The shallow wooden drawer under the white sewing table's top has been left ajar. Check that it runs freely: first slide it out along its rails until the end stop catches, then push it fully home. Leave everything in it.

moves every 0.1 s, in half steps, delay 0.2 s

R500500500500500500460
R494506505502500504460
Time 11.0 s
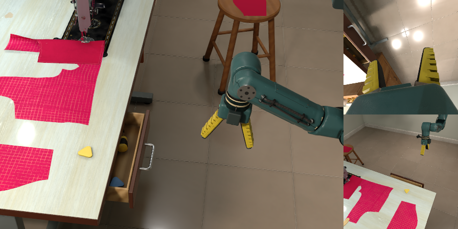C544 R547754492489599493598509481092e620719473

R483516513503500510460
R467532525504498518460
R446550540507498528460
R433562548509498531500
R428568551510498534500
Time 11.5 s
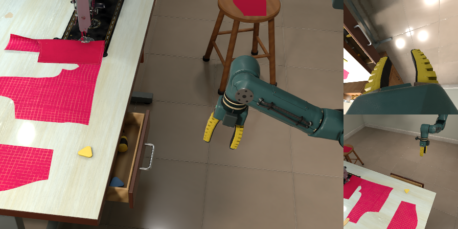C544 R539761497478597495596521482039e620722473

R423570551510498534500
R423570548510498534500
R421570544510498534500
R422572539511500535500
R426568533511500535500
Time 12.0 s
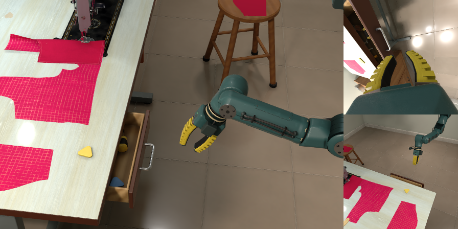C544 R521777509453589501588546487028e616728473

R433562523510498534500
R447548515508498530500
R466530510507500525500
R483514503505500516500
R496506499
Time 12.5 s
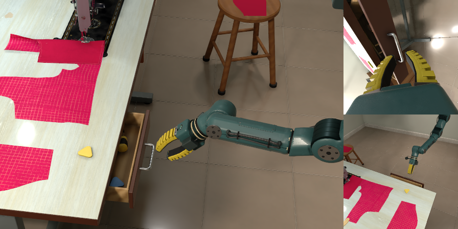C544 R504793516431572506572569492028e609734476

hold
hold
R500502500
R493508500
R484514501
R476520502
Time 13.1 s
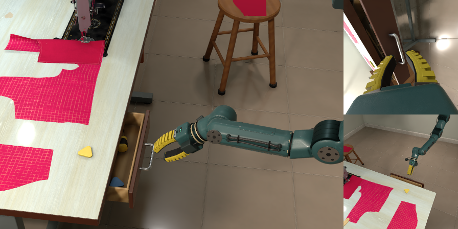C544 R503794516427568507568573493028e608736476

R470526503
R470526503
R474522501
R484516501
R492510501
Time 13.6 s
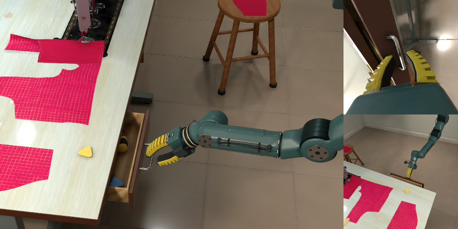C544 R496800516427568507568573493028e600736478

R496504502
hold
R500500500
hold
R500500500500500500472
R498502499
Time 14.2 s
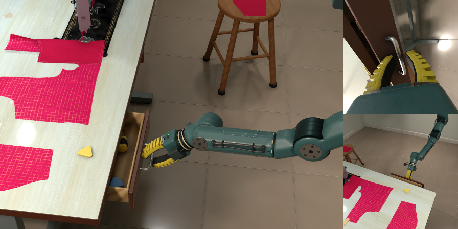C544 R494802517427568507568573493028e598737479

R496504499
R494504501
R494504501
hold
hold
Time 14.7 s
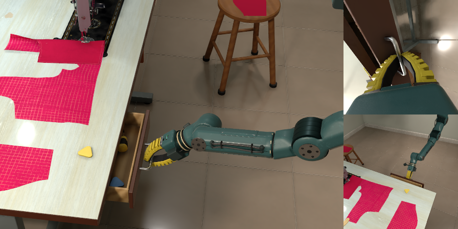C544 R493803517428569507568573494001e597737479

R510498500
R523498499
R544498497
R561498495500500497500
R579498493499500494500
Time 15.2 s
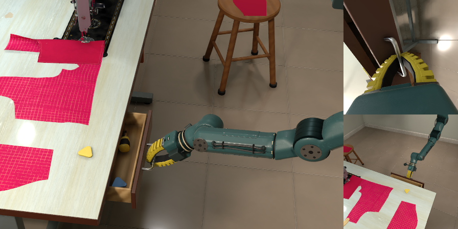C544 R496804516427568507568573494000e599737479

R588498492
R593498491501500496500
R593498491499500494500
R592498493499502494500
R590498492
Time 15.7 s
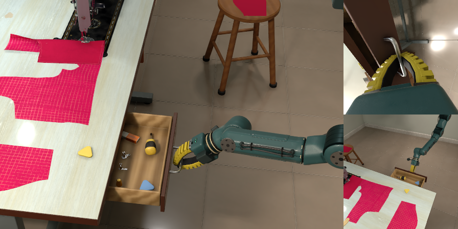C544 R518804514430571507571570493000e617737473

R581498495501500496500
R568498495
R550498497500500497500
R538498498
R528498498500500497500
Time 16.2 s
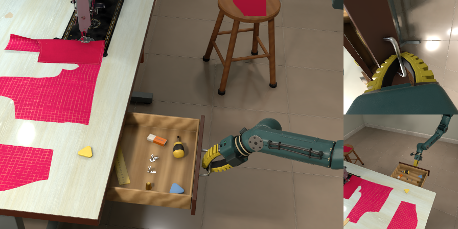C544 R539804512432573507573568493000e632733465

R522498501
R516498499
R517498500
hold
Re513508492
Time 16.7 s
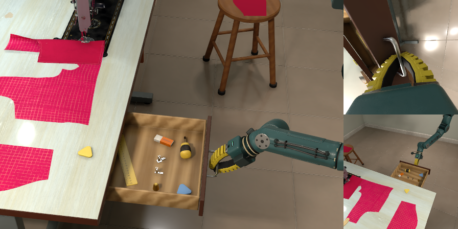C544 R543804511432573507573568493000e636732462

hold
hold
R507498500500502497510
R496496502500502500507
R473498503
